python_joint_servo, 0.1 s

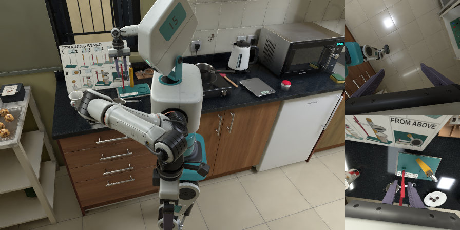R joints -16 116 6 88 -50 85 70, 382 -470 1054, -8 25 -96, -95 -32 0, 34. L joints 125 14 55 118 49 93 36, 55 520 1172, 0 0 -100, 0 100 0, 128. Torso joints 397. Base. Camera 55 937 1850, 0 -79 -62, -100 -2 3
right.servo_j([-0.278, 2.018, 0.100, 1.534, -0.873, 1.485, 1.226])
right.gripper.move(0.034)
left.servo_j([2.177, 0.244, 0.959, 2.057, 0.853, 1.630, 0.631])
left.gripper.move(0.128)
torso.move(0.397)
base.move(0.000, 0.000, 0.000)

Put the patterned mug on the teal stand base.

right.servo_j([-0.260, 2.033, 0.106, 1.521, -0.857, 1.514, 1.226])
